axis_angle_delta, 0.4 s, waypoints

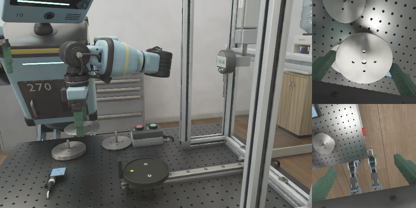R 431 -101 1131, 0 0 -100, 0 -100 0, 110. L 498 151 964, -1 -1 -100, 100 0 -1, 104. Camera 1193 234 1225, -94 20 -29, 21 98 -2

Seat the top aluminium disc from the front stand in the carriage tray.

right position: 0.0 0.0 0.0
left position: 9.6 11.5 0.4; rotation: 0.28 -0.75 0.60 0.9; gripper: 9.4
